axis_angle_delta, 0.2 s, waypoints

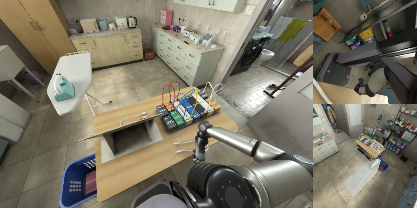R 167 -312 834, 10 24 -97, -86 51 4, 14, tips 15 21 90, 15 58 91, 6 36 63, -8 34 55. Base. Head -28 48. Camera 118 -40 1488, 59 -31 -74, -47 -88 0

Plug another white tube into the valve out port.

position: 5.7 2.9 -0.7; rotation: 0.16 -0.08 0.98 7.9; thumb: 0.0 0.0 0.0; index: 0.0 0.0 0.0; middle: 0.0 0.0 0.0; ring: 0.0 0.0 0.0
base: 0.0 0.0 0.0
head: 0.1 0.0
